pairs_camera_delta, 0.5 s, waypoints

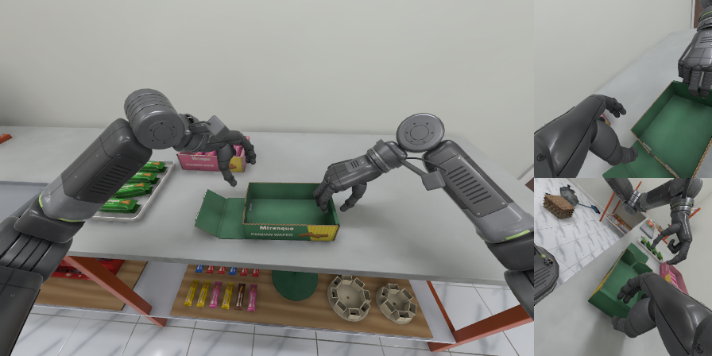R 163 69 489, -7 74 66, -100 -5 -6, 32, tips 15 23 125, 23 70 125, 6 70 125, -10 41 69, -22 39 60. L -62 -19 490, 27 72 64, -44 68 -59, 66, tips 15 -8 124, 23 -87 126, 6 -90 125, -10 -40 66, -21 -39 60. Base. Head 4 28. Camera 1221, -2 -75 -66

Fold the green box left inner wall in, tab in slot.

R: position x=-42 y=-27 z=-24 rotation rx=+0.0 ry=+2.6 rz=-3.0 thumb thumb_x=+0 thumb_y=+0 thumb_z=+0 index index_x=+0 index_y=+0 index_z=+0 middle middle_x=+0 middle_y=+0 middle_z=+0 ring ring_x=+0 ring_y=-1 ring_z=-3 little little_x=+1 little_y=+0 little_z=-1 | L: position x=-56 y=+23 z=-20 rotation rx=+8.1 ry=+16.3 rz=+14.5 grip=-31 thumb thumb_x=+0 thumb_y=-13 thumb_z=+0 index index_x=+0 index_y=+17 index_z=+0 middle middle_x=+0 middle_y=+16 middle_z=+0 ring ring_x=+0 ring_y=+0 ring_z=+0 little little_x=+0 little_y=+0 little_z=+0 | base forward=+0 left=+0 turn_left=+0.0
